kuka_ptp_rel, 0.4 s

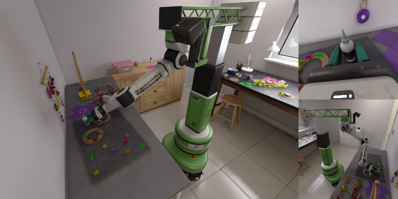R joints 4 65 112 80 9 -77 69, 864 -366 53, 94 -17 -31, -18 -98 -1, 45. Torso joints 517. Base. Camera 945 530 727, -51 -66 -55, -79 62 -2

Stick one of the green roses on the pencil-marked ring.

PTP_REL {A1 -0.65, A2 0.17, A3 0.44, A4 2.82, A5 0.00, A6 -2.21, A7 0.18}
